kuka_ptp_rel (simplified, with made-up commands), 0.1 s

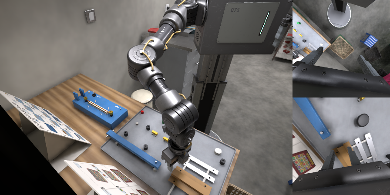R joints 74 33 -95 73 -73 -8 88, 569 -311 75, 0 0 -100, -65 76 0, 40. L joints 136 20 -87 140 -64 41 -140, 296 112 466, 0 0 -100, 0 100 0, 110. Torso joints 890. Camera 922 -393 714, -77 -5 -64, -5 100 -2

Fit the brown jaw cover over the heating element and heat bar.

R: PTP_REL {A1 0.17, A2 -3.44, A3 -1.10, A4 -4.98, A5 0.82, A6 1.41, A7 -4.65}
L: PTP_REL {A1 0.02, A2 -0.10, A3 0.03, A4 -0.04, A5 0.02, A6 0.01, A7 0.08}
